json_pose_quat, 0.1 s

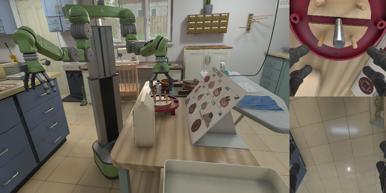R 394 -548 216, 0 0 -100, 84 55 0, 126, tips 18 -74 147, 18 74 147, -18 74 147, -18 -74 147. L 684 23 160, 14 -9 -99, 53 85 0, 88, tips 19 52 147, 18 -52 147, -18 -51 147, -18 51 147. Base. Camera 1333 -580 462, -75 55 -37, 60 80 -3
{"right": {"position": [0.394, -0.548, 0.216], "rotation": [0.000, -0.477, -0.879, 0.001], "gripper": 0.126, "thumb": [0.018, -0.074, 0.147], "index": [0.018, 0.074, 0.147], "middle": [-0.018, 0.074, 0.147], "ring": [-0.018, -0.074, 0.147]}, "left": {"position": [0.684, 0.023, 0.160], "rotation": [0.081, 0.273, 0.958, -0.025], "gripper": 0.088, "thumb": [0.019, 0.052, 0.147], "index": [0.018, -0.052, 0.147], "middle": [-0.018, -0.051, 0.147], "ring": [-0.018, 0.051, 0.147]}, "base": [0.000, 0.000, 0.000]}

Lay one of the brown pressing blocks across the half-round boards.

{"right": {"position": [0.393, -0.548, 0.216], "rotation": [0.000, -0.477, -0.879, 0.002]}, "left": {"position": [0.654, 0.055, 0.191], "rotation": [0.065, 0.217, 0.974, -0.018], "gripper": 0.067, "thumb": [0.019, 0.041, 0.147], "index": [0.018, -0.040, 0.147], "middle": [-0.018, -0.039, 0.147], "ring": [-0.018, 0.039, 0.147]}}
